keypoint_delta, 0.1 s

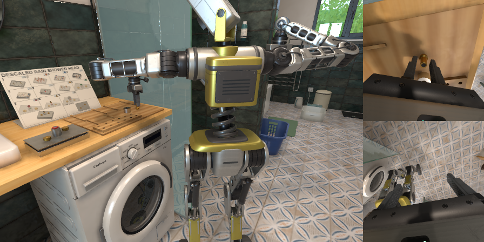R 484 127 1018, 0 100 0, 100 0 6, 110. L -278 326 1119, 0 100 0, 54 0 -84, 31. Base. Camera 1257, -1 37 93, 100 2 0

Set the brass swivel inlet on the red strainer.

L500500500483499526517499474 B500500500
